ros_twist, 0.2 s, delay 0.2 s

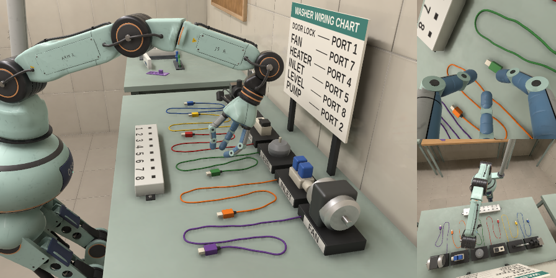R 515 -213 87, -47 -1 -88, 88 6 -47, 32, tips 0 -24 147, 21 12 147, -21 12 147. Base. Camera 329 -1041 536, 16 88 -45, 98 -18 0

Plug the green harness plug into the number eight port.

twist: {linear: {x: 0.003, y: -0.001, z: -0.014}, angular: {x: 0.00, y: 0.04, z: 0.06}}
gripper: {position: 0.032}
thumb: {thumb_x: 0.000, thumb_y: 0.000, thumb_z: 0.000}
index: {index_x: 0.000, index_y: 0.000, index_z: 0.000}
middle: {middle_x: 0.000, middle_y: 0.000, middle_z: 0.000}
cmd_vel: {linear: {x: 0.000, y: 0.000}, angular: {z: 0.00}}
